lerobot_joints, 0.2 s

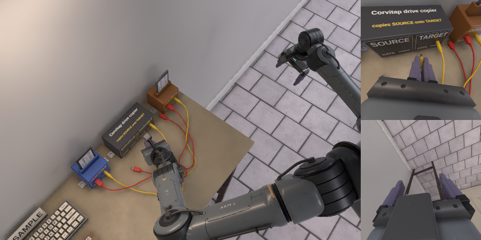R joints 17 -5 -7 88 11 -101 77, 536 -163 964, 6 9 -99, -98 -18 -7, 94. L joints 24 68 -69 88 5 -19 -98, 523 465 899, 75 2 -67, 3 -100 1, 10. Torso joints 577. Base. Camera -33 632 2144, 42 -23 -88, -45 -89 2
{"right_j1.pos": 17.2, "right_j2.pos": -4.7, "right_j3.pos": -7.1, "right_j4.pos": 87.7, "right_j5.pos": 11.0, "right_j6.pos": -101.4, "right_j7.pos": 77.1, "right_grip.pos": 100, "left_j1.pos": 23.6, "left_j2.pos": 67.5, "left_j3.pos": -68.8, "left_j4.pos": 88.0, "left_j5.pos": 5.3, "left_j6.pos": -19.4, "left_j7.pos": -98.3, "left_grip.pos": 10, "t1.pos": 577.1, "forward.pos": 0.0, "left.pos": 0.0, "turn_left.pos": 0.0}

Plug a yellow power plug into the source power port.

{"right_j1.pos": 17.2, "right_j2.pos": -4.7, "right_j3.pos": -7.1, "right_j4.pos": 87.7, "right_j5.pos": 11.0, "right_j6.pos": -101.4, "right_j7.pos": 77.1, "right_grip.pos": 100, "left_j1.pos": 22.6, "left_j2.pos": 67.1, "left_j3.pos": -67.8, "left_j4.pos": 89.5, "left_j5.pos": 6.3, "left_j6.pos": -26.4, "left_j7.pos": -95.0, "left_grip.pos": 0, "t1.pos": 577.0, "forward.pos": 0.0, "left.pos": 0.0, "turn_left.pos": 0.0}
